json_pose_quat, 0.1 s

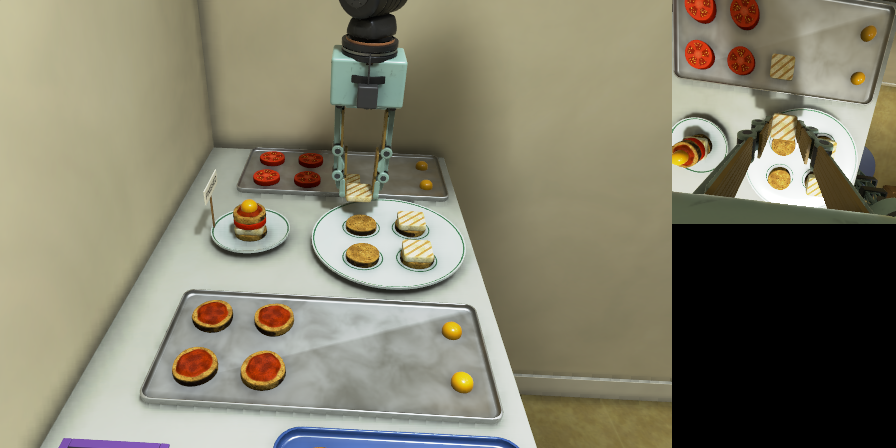R 596 -484 72, 1 -2 -100, -100 0 -1, 47. Camera 621 340 521, 2 -83 -55, -100 -4 3
{"arm": {"position": [0.596, -0.484, 0.072], "rotation": [0.005, 0.708, -0.706, 0.012], "gripper": 0.047}}

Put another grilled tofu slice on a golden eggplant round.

{"arm": {"position": [0.592, -0.444, 0.072], "rotation": [0.001, 0.708, -0.706, 0.002]}}
